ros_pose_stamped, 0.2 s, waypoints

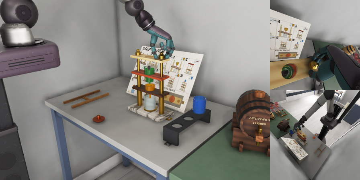R 559 -172 297, -1 0 -100, 85 -53 -1, 31, tips 15 24 124, 24 69 125, 6 70 125, -10 41 66, -22 39 59. Base. Camera -166 -886 526, 58 73 -36, 77 -64 -4
pose: {position: {x: 0.5587, y: -0.1719, z: 0.2965}, orientation: {x: -0.875, y: -0.484, z: 0.005, w: 0.002}}
gripper: {position: 0.0309}
thumb: {thumb_x: 0.0150, thumb_y: 0.0236, thumb_z: 0.1242}
index: {index_x: 0.0236, index_y: 0.0694, index_z: 0.1250}
middle: {middle_x: 0.0060, middle_y: 0.0697, middle_z: 0.1251}
ring: {ring_x: -0.0096, ring_y: 0.0406, ring_z: 0.0656}
little: {little_x: -0.0216, little_y: 0.0394, little_z: 0.0593}
base: {forward: 0.0000, left: 0.0000, turn_left: 0.000}

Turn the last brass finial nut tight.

pose: {position: {x: 0.5600, y: -0.1719, z: 0.2978}, orientation: {x: -0.802, y: -0.598, z: 0.001, w: 0.000}}
gripper: {position: 0.0310}
thumb: {thumb_x: 0.0152, thumb_y: 0.0231, thumb_z: 0.1243}
index: {index_x: 0.0236, index_y: 0.0704, index_z: 0.1260}
middle: {middle_x: 0.0060, middle_y: 0.0699, middle_z: 0.1252}
ring: {ring_x: -0.0096, ring_y: 0.0408, ring_z: 0.0651}
little: {little_x: -0.0214, little_y: 0.0395, little_z: 0.0593}
base: {forward: 0.0000, left: 0.0001, turn_left: 0.000}
